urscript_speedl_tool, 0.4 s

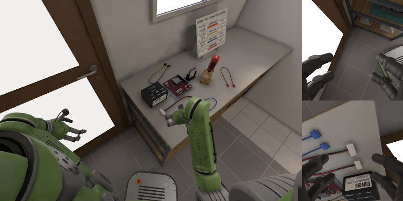R 138 609 307, -9 94 32, -96 0 -29, 73, tips 18 -49 147, 18 40 143, -18 40 143, -18 -40 143. L -382 581 240, 8 93 37, 84 14 -52, 73, tips 18 49 147, 18 -41 143, -18 -41 143, -18 41 143. Base. Camera 1592, 0 81 58, 100 0 0

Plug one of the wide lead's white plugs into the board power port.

speedl(in_tool([-0.017, -0.018, 0.033, -0.30, 0.20, -1.03]), a=5) # right
rq_move(168) # right
set_thumb([0.000, 0.039, -0.004]) # right
set_index([0.000, -0.048, -0.015]) # right
set_middle([0.000, -0.048, -0.015]) # right
set_ring([0.000, 0.048, -0.015]) # right
speedl(in_tool([0.066, 0.020, 0.035, -0.11, -0.02, 1.14]), a=5) # left
rq_move(168) # left
set_thumb([0.000, -0.039, -0.004]) # left
set_index([0.000, 0.051, -0.019]) # left
set_middle([0.000, 0.051, -0.019]) # left
set_ring([0.000, -0.048, -0.019]) # left
set_base([0.000, 0.000, 0.000])
